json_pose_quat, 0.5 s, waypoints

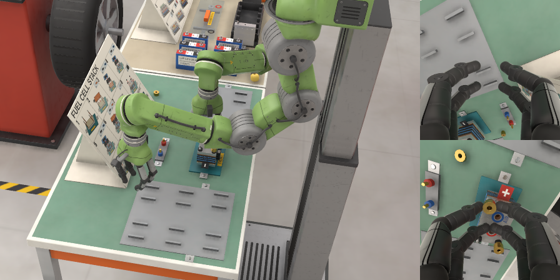R 286 37 91, 0 0 -100, -95 -32 0, 15, tips 18 -16 146, 18 15 146, -18 7 144, -18 -7 143. L 444 295 107, 2 1 -100, 91 -42 2, 28, tips 18 22 147, 18 -22 147, -18 -22 147, -18 22 146. Base. Camera 117 1385 1296, 8 -73 -67, -99 -16 5
{"right": {"position": [0.286, 0.037, 0.091], "rotation": [0.001, -0.812, 0.584, 0.001], "gripper": 0.015, "thumb": [0.018, -0.016, 0.146], "index": [0.018, 0.015, 0.146], "middle": [-0.018, 0.007, 0.144], "ring": [-0.018, -0.007, 0.143]}, "left": {"position": [0.444, 0.295, 0.107], "rotation": [0.001, 0.842, 0.539, 0.013], "gripper": 0.028, "thumb": [0.018, 0.022, 0.147], "index": [0.018, -0.022, 0.147], "middle": [-0.018, -0.022, 0.147], "ring": [-0.018, 0.022, 0.146]}, "base": [0.000, 0.000, 0.000]}

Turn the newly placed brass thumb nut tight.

{"right": {"position": [0.303, 0.034, 0.092], "rotation": [-0.002, -0.418, 0.909, -0.003], "gripper": 0.000, "thumb": [0.019, -0.008, 0.144], "index": [0.018, 0.004, 0.142], "middle": [-0.018, 0.004, 0.142], "ring": [-0.018, -0.005, 0.142]}, "left": {"middle": [-0.018, -0.022, 0.146]}}
